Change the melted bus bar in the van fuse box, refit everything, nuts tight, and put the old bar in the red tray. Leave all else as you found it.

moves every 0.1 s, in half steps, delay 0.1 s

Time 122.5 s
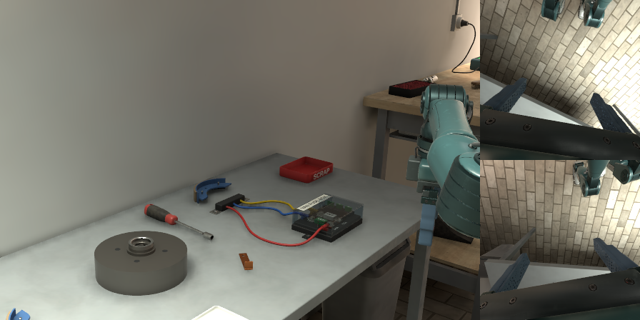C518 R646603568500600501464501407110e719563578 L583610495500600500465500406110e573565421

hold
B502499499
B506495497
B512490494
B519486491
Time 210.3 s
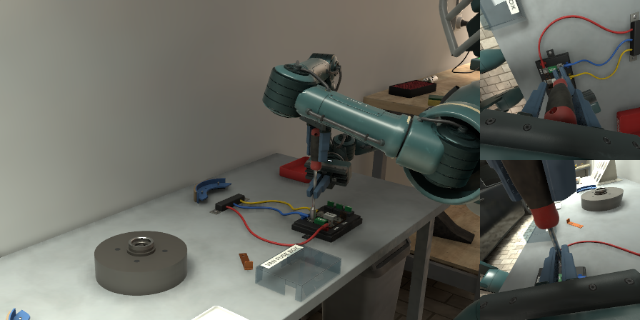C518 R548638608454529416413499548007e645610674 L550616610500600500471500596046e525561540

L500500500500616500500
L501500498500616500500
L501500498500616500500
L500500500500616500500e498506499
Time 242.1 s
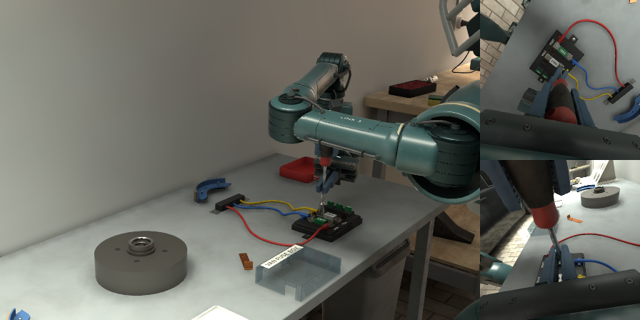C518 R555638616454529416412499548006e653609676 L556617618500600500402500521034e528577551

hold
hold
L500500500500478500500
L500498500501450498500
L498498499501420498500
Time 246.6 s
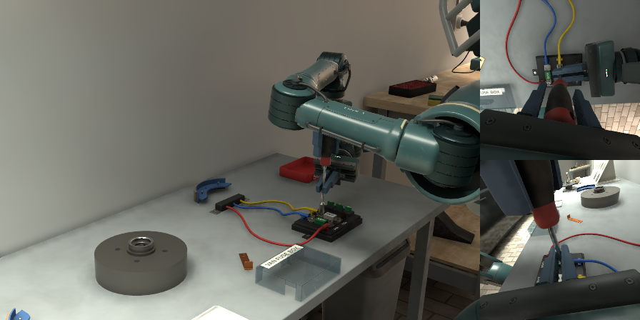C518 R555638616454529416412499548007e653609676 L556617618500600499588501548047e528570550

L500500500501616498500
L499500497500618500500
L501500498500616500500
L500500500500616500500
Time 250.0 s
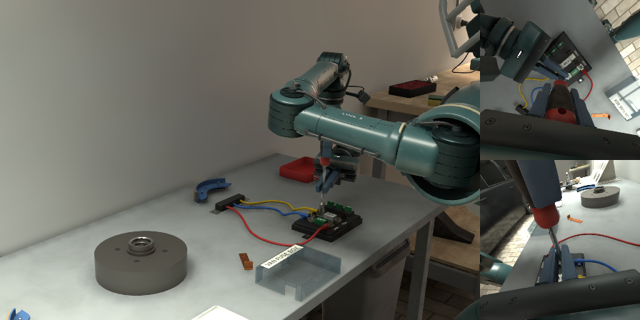C518 R555637616454529416412499548007e653610676 L556617618500600500506500400032e528573550

L501498498500388500500
L501500498500386500500
L501500498498388499500
L500500500498388499500
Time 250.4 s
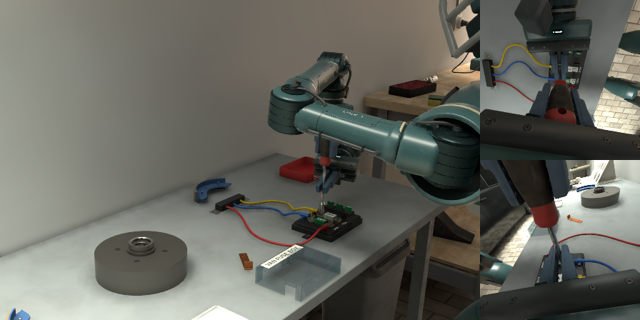C518 R555637616454529416412499548007e653610676 L556617618499600500579501439032e528572550

L501500498498388499500
L501500498500386500500
L501498498500388500500
L501498498499388497500
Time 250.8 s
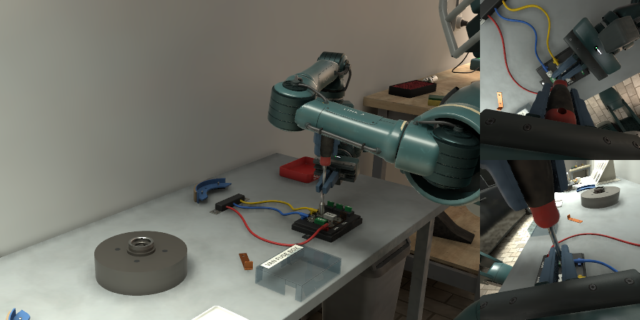C518 R555637616454529416412499548007e653610676 L556617618499600500598501520032e528570550

L501498498499388497500
L503498499498386499500
L503500499498386499500
L503500499500390500500
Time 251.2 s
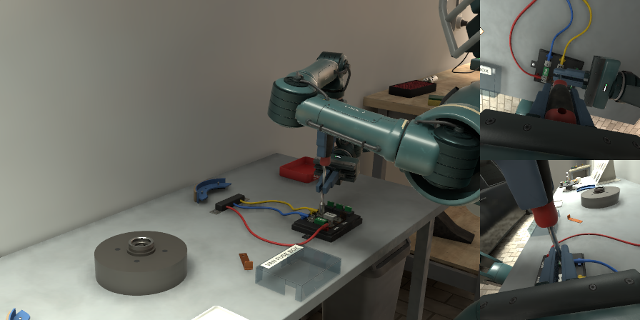C518 R555637616454529416412499548007e653610676 L556616618500600499549501587032e528568549

L503500499500388500500
L500498500500386500500
L500500500500388500500
L500500500500396500514
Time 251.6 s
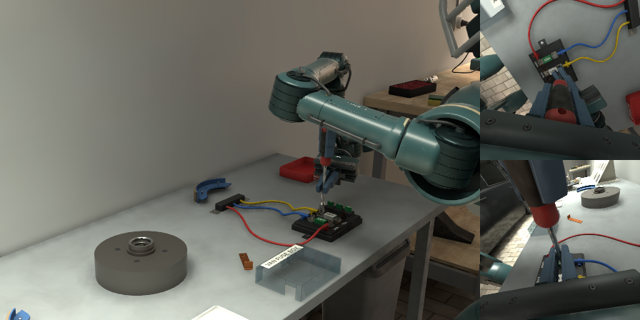C518 R555637616454529416412499548007e653610676 L556616618500600499467500594032e529565549

L500500500500434500500
L500500500500478500500
L500500500500496500500
L500498500500508500500
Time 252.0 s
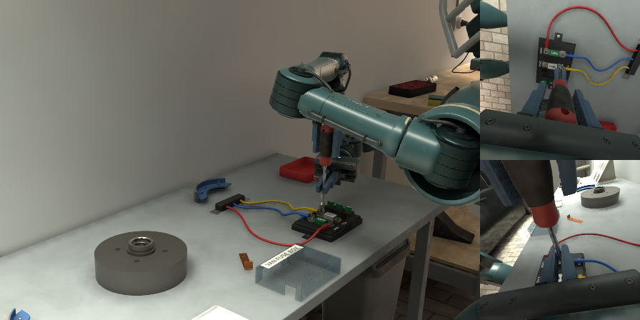C518 R555638616454529416412499548007e653610676 L556616618500600499426500567046e529563549

L500498500500550500500
L500500500500594500500
L500502500498614499500
L500500500500616500500
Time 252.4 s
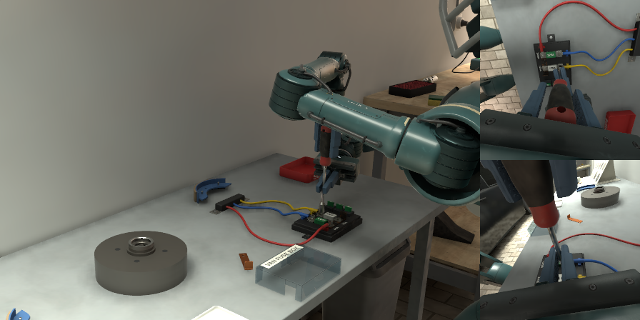C518 R555638616454529416412499548007e653610676 L556616618500600499454500589046e529565549

L500500500500616500500
L500500500500616500500
L500500500500616500500
L500500500500616500500
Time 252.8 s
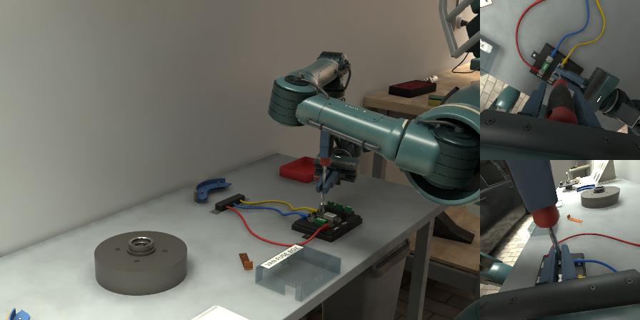C518 R555638616454529416412499548007e653610676 L556616618500600499540501592046e528568549

L500500500500618500500
L500500500498616499500
L500500500498618499500
L500500500500618500500
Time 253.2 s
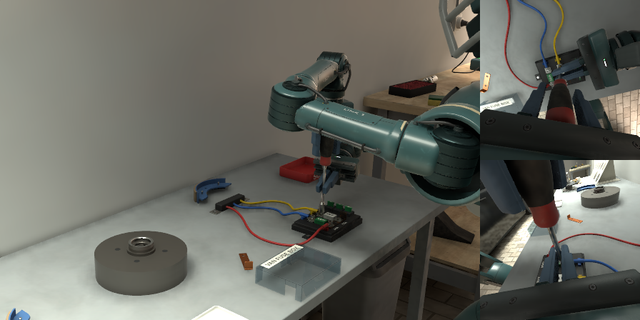C518 R555638616454529416412499548007e653610676 L556616618500600499596501528046e528571550

L500502500501616498500e498502499
L500500500501616498500
L500500500500616500500
L500502500500618500500
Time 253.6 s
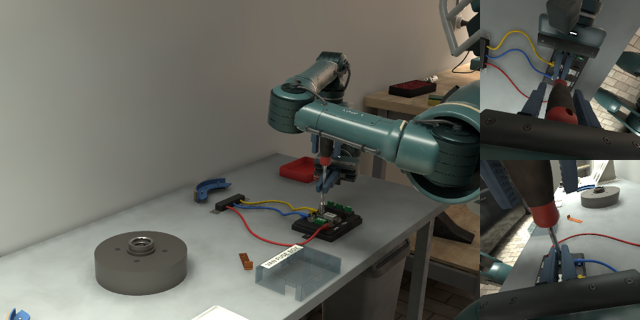C518 R555637616454529416412499548007e653609676 L556616618500600499582500443046e528572550

L502500501500616500500
L500500500500616500500
L500500500500616500500
L500500500498618499500
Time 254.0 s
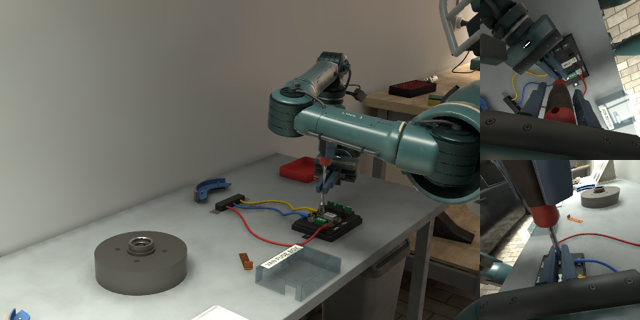C518 R555638616454529416412499548007e653609676 L556617618500600500508500400046e528574550

L500500500498618499500
L500500500500618500500
L500500500500616500500
L500500500500616500500
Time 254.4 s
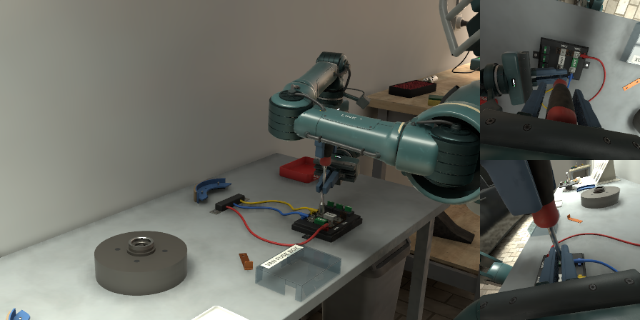C518 R555638616454529416412499548007e653609676 L556617618500600499427499431046e528575551

L500500500500616500500
L500500500500608500460
L500500500500568500460
L500500500500524500460
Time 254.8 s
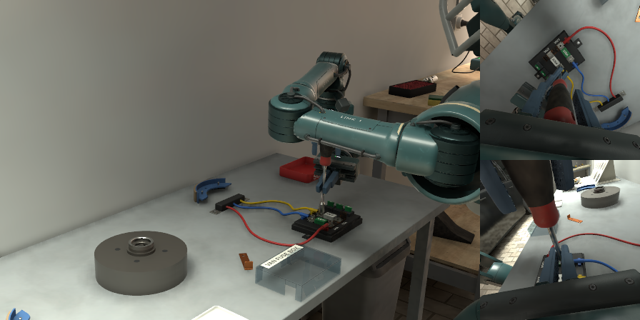C518 R555638616454529416412499548007e653609676 L556617618500600499401500510043e528576551

L500500500500504500466
hold
hold
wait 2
L500500500500476500500
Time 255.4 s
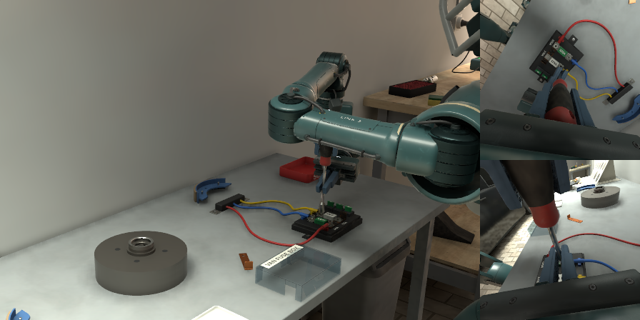C518 R555638616454529416412499548007e653609676 L556617618500600499402500521033e528577551

L500498500500448500500
L500498500500420500500
L500498500500400500500
L500498500500390500500
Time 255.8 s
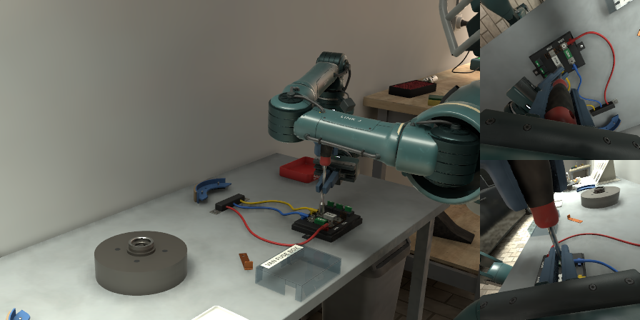C518 R555637616454529416412499548007e653609676 L556617618500600499403500475033e528576551

L500498500500388500500
L500498500500388500500
L500498500500388500500
L501498498500386500500
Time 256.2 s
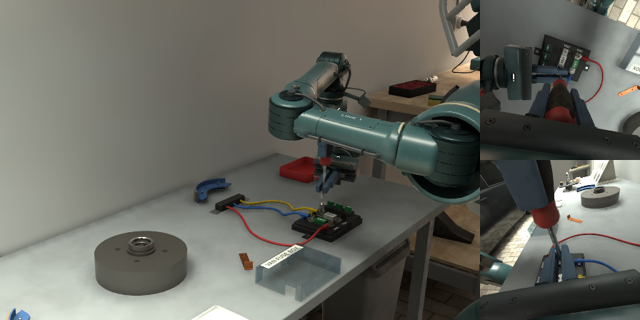C518 R555637616454529416412499548007e652609676 L556617619500600499455499411033e528575551

L499498497500388500500
L499498497500386500500
L501498498500386500500
L501498498498388499500
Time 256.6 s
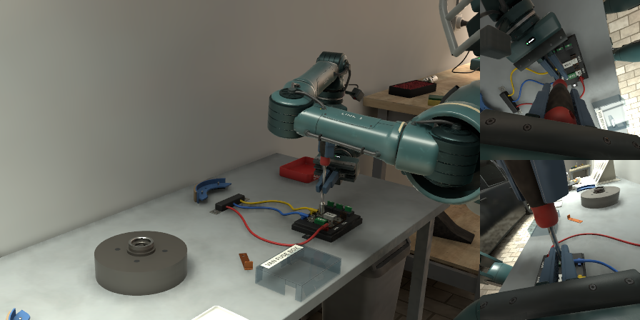C518 R555637616454529416412499548007e653609676 L556616618500600500537500407033e528574550

L501498498498388499500e502488501
L501500498498388499500
R500500500500500500517 L501500498498388499500
L501500498498388499500
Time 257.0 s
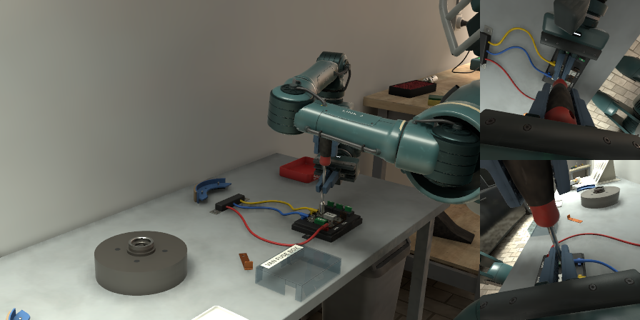C518 R555637616454529416412499548007e653609676 L556616618499600500594500467033e528572550

R502500501 L503498499498386499500
R503498503 L503500499498386499500
R506496511500500500518 L503500499498388499500
R512492523 L503500499498388499500
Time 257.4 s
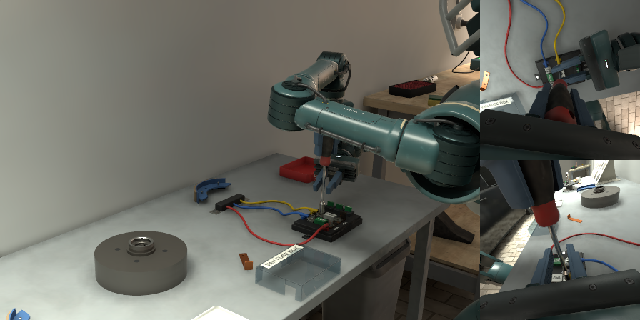C518 R555637617454529416412499548028e653609676 L556616618499600499587501550033e528570550

R518488534 L503498499500388500500e502484496
R521486538 L503498499500388500500
R522486538 L500498500501388498500
R518490530 L500500500501388498500
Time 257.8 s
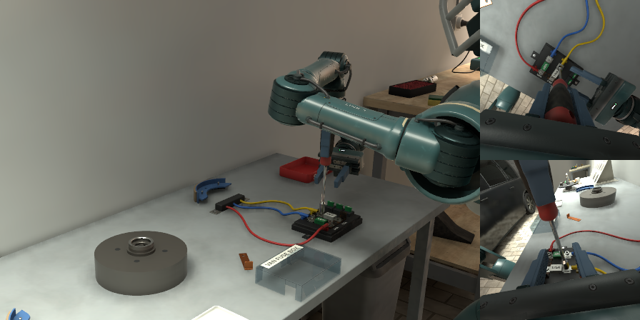C518 R559635624454529416412499548042e657607678 L556616618499600500520501598033e528567549

R510494517 L500500500500386500500
R505496509 L502498501500388500500
L499498502500396500500
L500500500500434500500
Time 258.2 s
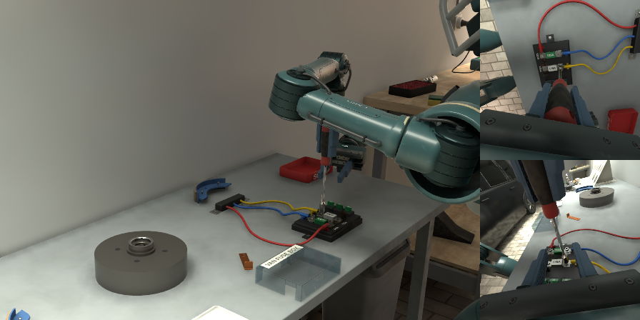C518 R561633628454529416412499548042e660606678 L556616618500600500440500580033e529565549

L500500500500476500500
hold
hold
R508500492
